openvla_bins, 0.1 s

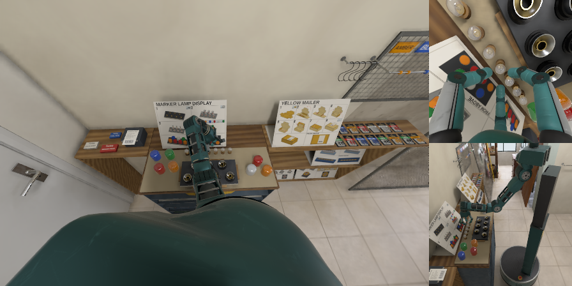R -37 19 849, 0 57 82, -87 41 -28, 34, tips 0 -26 152, 21 12 152, -22 13 151. Base. Head 25 55. Camera 801, 0 -57 -82

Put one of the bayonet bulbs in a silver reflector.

128 128 129 128 128 128 56 128 126 129 130 129 129 126 129 129 128 128 128 128 128
